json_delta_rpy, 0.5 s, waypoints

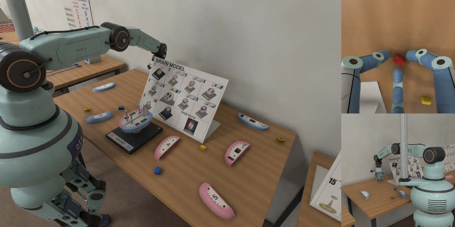R 449 527 23, -1 0 -100, 99 16 -1, 32, tips 0 -24 147, 20 12 147, -21 12 147. Base. Camera 349 -566 598, 14 80 -58, 99 -14 4

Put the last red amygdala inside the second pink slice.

{"arm": {"position": {"x": 0.2, "y": 0.4, "z": -3.9}, "rotation": {"roll": 0.1, "pitch": -0.1, "yaw": 0.2}, "grip": 0.15, "thumb": {"thumb_x": 0.0, "thumb_y": 6.0, "thumb_z": 0.0}, "index": {"index_x": -4.0, "index_y": -3.0, "index_z": 0.0}, "middle": {"middle_x": 5.0, "middle_y": -2.0, "middle_z": 0.0}}}
